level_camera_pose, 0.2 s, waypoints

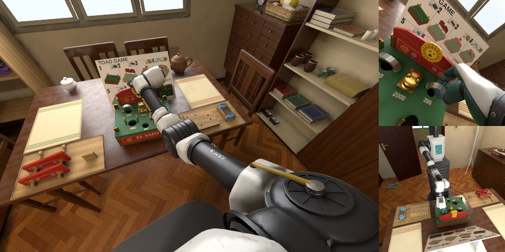R -181 535 645, -1 100 2, -29 -3 96, 11, tips 15 34 124, 23 59 125, 7 60 125, -10 43 55, -22 42 51. Base. Head -30 48. Camera 684, 1 77 64, 100 -2 0
R455634411499600502471497596011t500500500i500500500m500500500r500500500l500500500 B500500500 E500500

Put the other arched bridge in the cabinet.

R455634411499600503471497596000t501516494i499492497m499491496l501499501 E501500
